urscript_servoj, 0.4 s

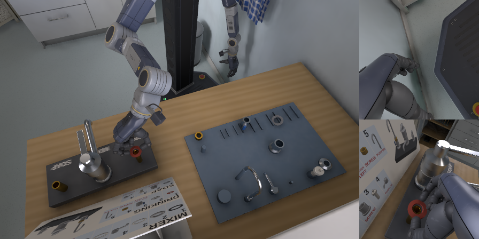R joints 78 50 -66 81 7 -86 98, 452 -605 909, 33 -9 -94, -26 -97 0, 18, tips 17 22 107, 17 68 108, 6 43 73, -10 41 65, -21 39 59. L joints -11 -19 14 39 22 -13 -23, 82 239 436, -49 0 -87, -87 0 49, 96, tips 15 12 123, 21 -106 124, 4 -106 125, -13 -107 122, -28 -104 102. Torso joints 602. Base. Camera 720 -631 1505, -40 30 -86, 60 80 0
servoj([1.3550, 0.8733, -1.1507, 1.4119, 0.1246, -1.5078, 1.7182]) # right
rq_move(206) # right
set_thumb([0.017, 0.022, 0.107]) # right
set_index([0.017, 0.068, 0.108]) # right
set_middle([0.006, 0.043, 0.073]) # right
set_ring([-0.010, 0.041, 0.065]) # right
set_little([-0.021, 0.039, 0.059]) # right
servoj([-0.2006, -0.3393, 0.2444, 0.6761, 0.3858, -0.2240, -0.3967]) # left
rq_move(0) # left
set_thumb([0.015, 0.012, 0.123]) # left
set_index([0.021, -0.106, 0.124]) # left
set_middle([0.004, -0.106, 0.125]) # left
set_ring([-0.013, -0.107, 0.122]) # left
set_little([-0.028, -0.104, 0.102]) # left
set_torso([0.602])
set_base([0.000, 0.000, 0.0000])

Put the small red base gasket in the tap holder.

servoj([1.3566, 0.8606, -1.1556, 1.4044, 0.1143, -1.4932, 1.7229]) # right
rq_move(208) # right
set_index([0.018, 0.067, 0.108]) # right
set_middle([0.006, 0.043, 0.072]) # right
set_base([0.000, 0.000, -0.0005])
